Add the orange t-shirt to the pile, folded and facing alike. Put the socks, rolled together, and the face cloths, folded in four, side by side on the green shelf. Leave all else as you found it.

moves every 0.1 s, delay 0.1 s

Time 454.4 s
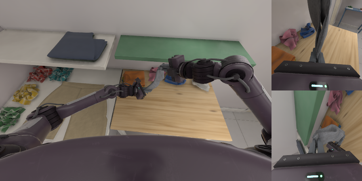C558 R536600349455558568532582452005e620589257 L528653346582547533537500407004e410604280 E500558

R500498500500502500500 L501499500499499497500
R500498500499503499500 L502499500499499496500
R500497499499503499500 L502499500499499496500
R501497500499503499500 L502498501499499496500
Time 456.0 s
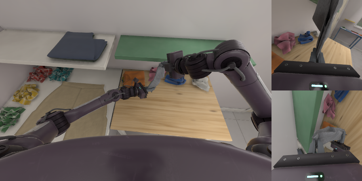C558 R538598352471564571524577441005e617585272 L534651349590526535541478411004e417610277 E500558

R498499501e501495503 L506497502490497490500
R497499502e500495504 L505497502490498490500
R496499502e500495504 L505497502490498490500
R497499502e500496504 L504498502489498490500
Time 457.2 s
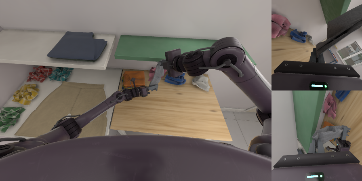C558 R536598354471564571524577441005e617581274 L539649352593507537528423443004e427618271 E500558

R500503498 L499499498483499493500
R500503497 L499499499484499493500
R500502498 L499499499484499494500
R500502498 L499499499484499494500
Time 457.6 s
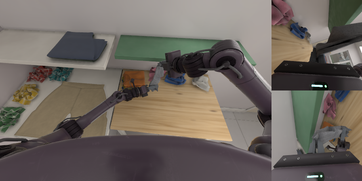C558 R537599354471564571524577441005e618581272 L539649352593507537520408466004e429619269 E500558

R500502498 L499499499484499494500
R500502498 L499499499485498494500
R499502498 L499499499485498494500
R499502497 L499500499485499494500
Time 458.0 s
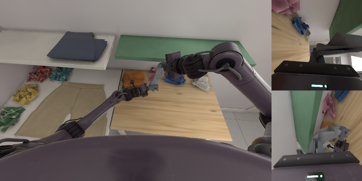C558 R537601354471564571524577441005e619581271 L539649352593507537512401489004e431620267 E500558

R500502497 L499499499486499494500
R500502497 L499499499487499494500
R499502497 L499499499487499494500
R499502497 L499499499488499495500
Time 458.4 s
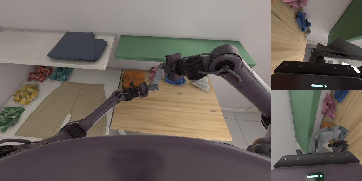C558 R537602353471564571524577441005e619581270 L539649352593507537503401511004e433621266 E500558

R499502496 L499499499488499495500
R499502496e498506497 L499499499488499495500
R500502497e498507497 L499499499489499495500
R500502497 L499499499490500496500
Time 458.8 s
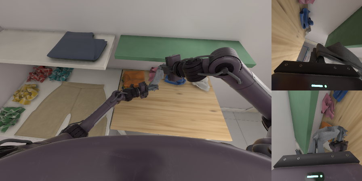C558 R537603352471564571524577441005e620582268 L539649352593507537495405530004e435622265 E500558

R499501497 L499499499491500496500
R499501497 L499499499492499496500
R499501497 L499499498492499497500
R499500497 L499499498493499498500
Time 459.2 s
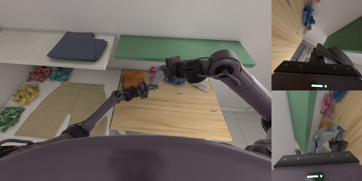C558 R538604352471564571524577441005e620583267 L539649352593507537489410543004e436622264 E500558

R499500498 L499499499496500498500
L499499499499500499500
hold
hold
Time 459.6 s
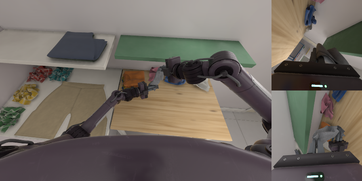C558 R538605351471564571524577441005e620583267 L539649352593507537487414549004e436623264 E500558

R499499498
L499499499
hold
R498498498
hold
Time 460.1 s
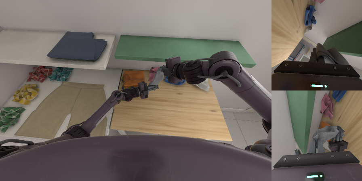C558 R538605351471564571524577441005e620583267 L539649352593507537487414549004e436623264 E500558

hold
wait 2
R499500498 L499499499497500499500
L499499499494500497500
R499501497500501500500 L499499499492499496500
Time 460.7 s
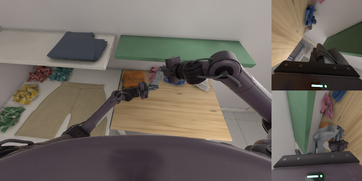C558 R537605351471564571524577441005e620583267 L539649352593507537487414550004e437623264 E500558

R499501497 L499500499491499496500
R499501496 L498499499490499496500
R499501496 L498499499489499496500
R499502496 L499498498488500495500
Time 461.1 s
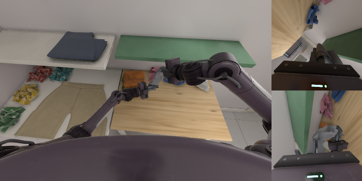C558 R538605350472564571524577440005e620583266 L539649352592507537481423561004e438623263 E500558

R499502497 L499499499487500495500
R499502497 L499499500487499495500
R499502496 L499499499487499494500
R499502495 L499499499486499494500
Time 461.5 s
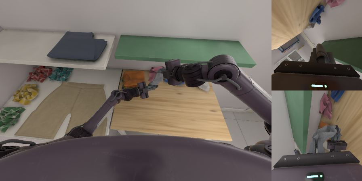C558 R538607349472564571524577440005e621583265 L539649352593507537476438574004e440623262 E500558

R500502495 L499499498485499494500
R500503496 L499499499485498494500
R500503496 L499499499484499493500
R499503495 L499499499484499493500e511500499
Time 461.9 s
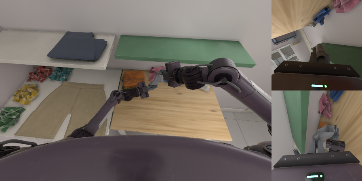C558 R538608348472564571524577441005e622582263 L539649352593507537469458585004e442624261 E500558

R499503496 L499499499484499493500
R500503496 L499499499483499493500
R500503495 L499499499483499494500
R500503495 L499499499484498494500
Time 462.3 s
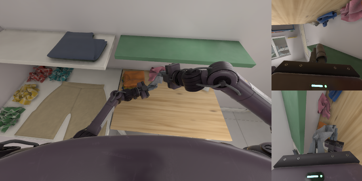C558 R538610346472564571524577440005e623582261 L539649352593507537465485592004e446624260 E500558

R500504495 L499499499484498493500
R500504495 L499499499483499493500
R500504495 L499499499483499493500
R500504496 L499499499483499493500
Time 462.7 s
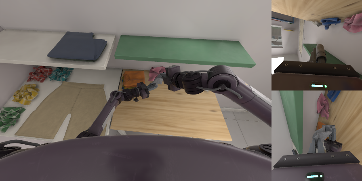C558 R539612345472564571524577441005e624581258 L539649352593507537462512592004e449624259 E500558

R500504496 L499500498484499493500
R500503496499500500500 L499499499484499493500
R500503495498500499500 L499499499484499494500
R499503496498500499500 L499499499485499494500
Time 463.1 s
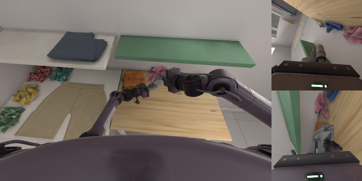C558 R539614343472565571524576440005e625580256 L539649352593507537463538585004e452624258 E500558

R499504496498500499500 L499499499485499494500
R500504496 L499499499486499494500
R500504496498500499500 L499499499486499494500
R500504496 L499499499487499494500
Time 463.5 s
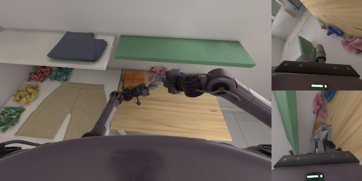C558 R539616342473567569525574438005e625580257 L539649352593507537467560573004e454624258 E500558

R499503497499500500500 L499499499487499495500
R500503497498500500500 L499499499488499495500
R500503497498500499500 L499499499489499495500
R499502497 L499500499490499496500e498500502
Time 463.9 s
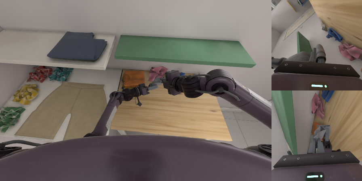C558 R540618341473569567525572436005e624581257 L539649352593507537471575559004e456624257 E500558

R499502497499500499500 L499499499491499497500
R499502497 L498498499492499497500
R499501497499500500500 L499499499493500497500
R499501498 L499500499496500498500
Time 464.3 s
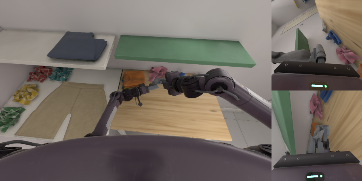C558 R540619340474570566526571435005e624581258 L539649352593507537474584547004e456624257 E500558

L499499499
hold
hold
hold
R499500498 L499499499497500498500
